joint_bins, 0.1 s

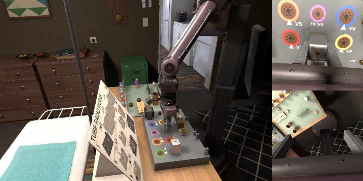R joints 149 -12 -117 70 -79 67 163, 435 85 574, 0 0 -100, 0 -100 0, 110. L joints 46 103 -106 89 -31 10 108, 165 623 82, 0 0 -100, 47 -88 0, 33. Torso joints 933. Base. Camera 41 1250 595, 35 -81 -46, -93 -37 -5

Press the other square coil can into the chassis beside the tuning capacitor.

128 126 127 126 128 129 128 255 128 126 127 125 130 129 129 0 128 128 128 128
